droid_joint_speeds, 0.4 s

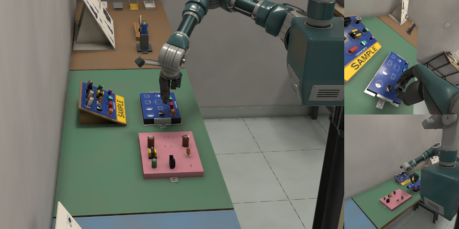R joints 107 42 -126 110 -101 97 -22, 476 -241 93, -1 0 -100, -3 -100 0, 11, tips 15 34 124, 23 59 125, 6 60 125, -10 42 56, -22 41 51. Torso joints 672. Base. Camera 575 1558 954, -6 -89 -46, -100 6 3

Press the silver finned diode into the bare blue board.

[-0.08, 0.70, 0.14, 0.26, -0.99, -0.40, -1.45, 1.00, 0.000, 0.000, 0.000, 0.000, 0.000, 0.000, 0.000, 0.000, 0.000, 0.000, 0.000, 0.000, 0.000, 0.000, 0.000, -0.005, 0.000, 0.000, 0.000]
